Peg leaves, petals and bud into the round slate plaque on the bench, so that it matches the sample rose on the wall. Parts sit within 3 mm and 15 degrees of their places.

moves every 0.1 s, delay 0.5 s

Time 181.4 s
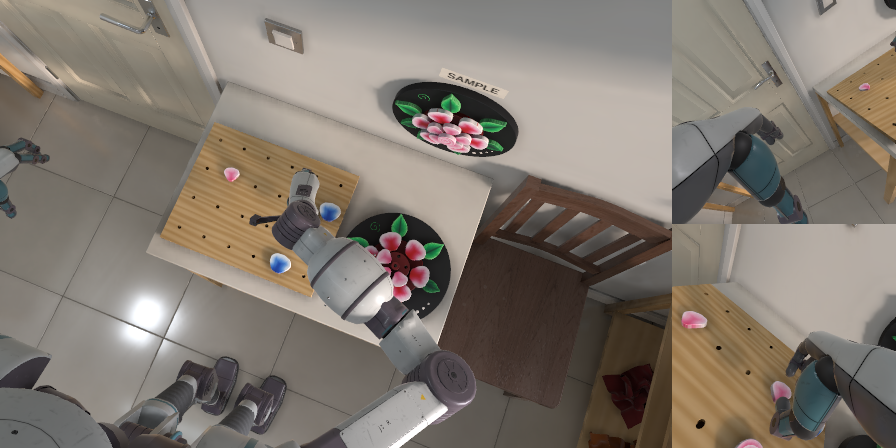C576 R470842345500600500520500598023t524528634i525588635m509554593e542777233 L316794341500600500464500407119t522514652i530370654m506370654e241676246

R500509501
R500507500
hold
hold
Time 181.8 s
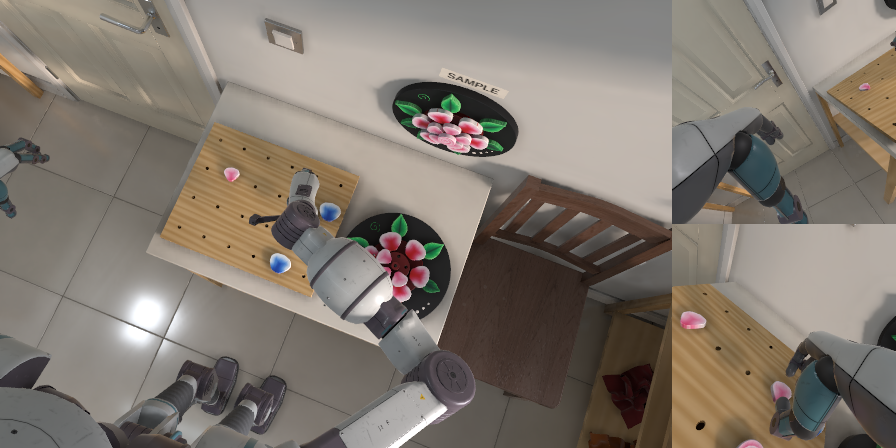C576 R470842345500600500520500598023t524528634i525588635m509554593e542777233 L316794341500600500464500407119t522514652i530370654m506370654e241676246

hold
R500501500t500504500i500497500
Rt500505500i500495500
Rt500505500
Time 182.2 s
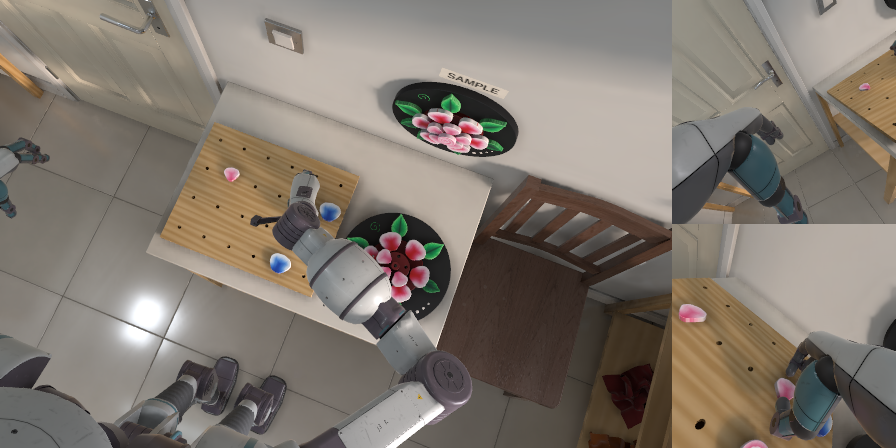C576 R470847346500600500520500598023t524528634i525588635m509554593e541779233 L316794341500600500464500407119t522514652i530370654m506370654e241676246

Ri501495500
Rt500498500i500499500
Rt500500499i500497499m500500499
Rt501504498i501495498m500499496
Rt501507497i501493497
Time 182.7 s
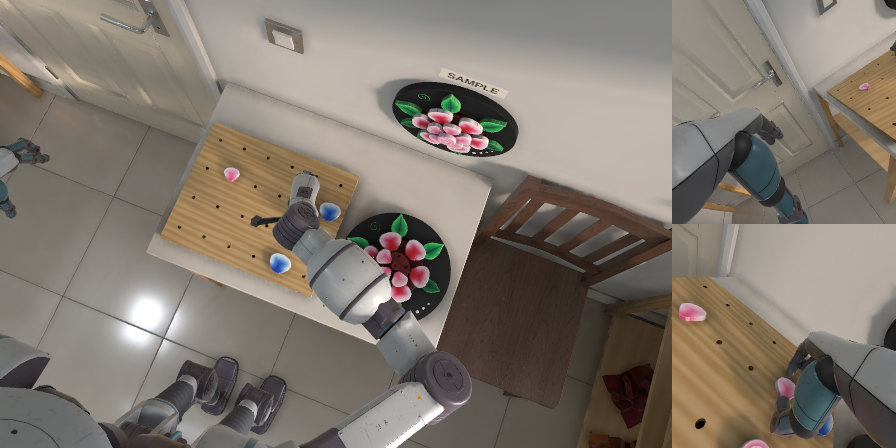C576 R470847346500600500520500598019t524531634i525585635m509554593e541779233 L316794341500600500464500407119t522514652i530370654m506370654e241676246

R500498500m500500496
R500495500t500507497i501492497m500500496
R500489500m500500496
R500484500m500500496
R504480498e508489500
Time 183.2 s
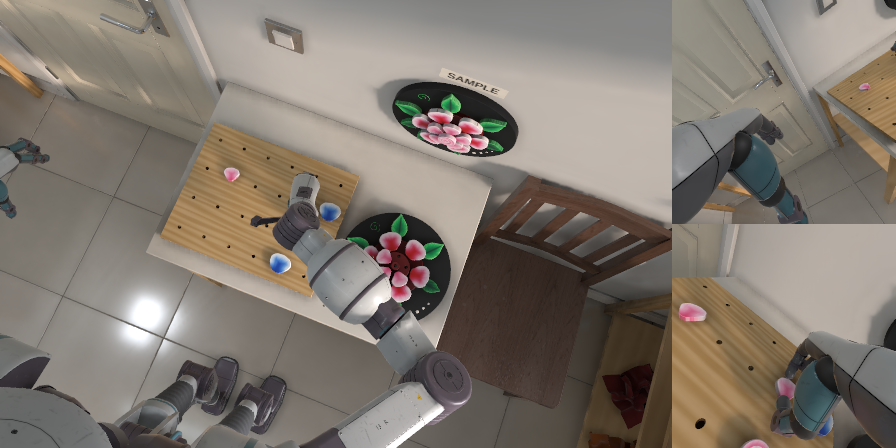C576 R470847346500600500520500598017t524531634i526583635m509554592e541779233 L316794341500600500464500407119t522514652i530370654m506370654e241676246

R511476494500501501500m500500496e513485495
R526476486500502500500e520483483
R541482475499503500500m500500497e527480468
R553489469499504500500m500501498e530476456
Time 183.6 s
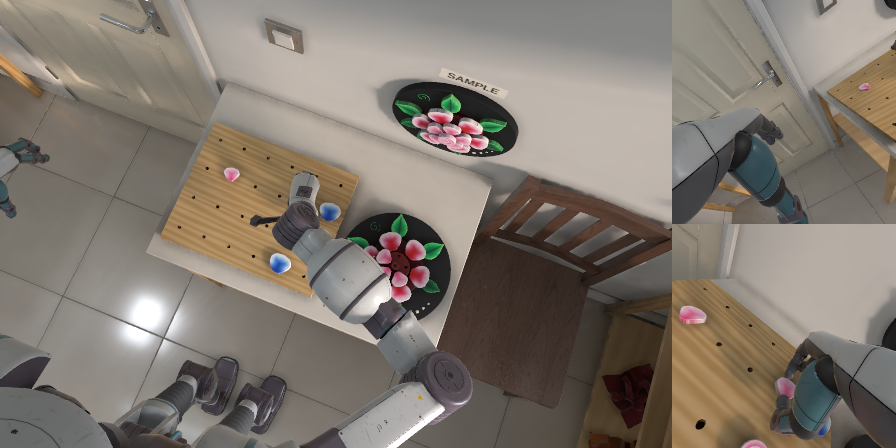C576 R470845346500600500520500598017t525531634i526583635m509554586e541779233 L316794341500600500464500407119t522514652i530370654m506370654e241676246

R558495467500504501500e529474451
R559500466500504500500e526473449
R558502466500505500500m500501499e522473450
R558499468500505500500e519470452
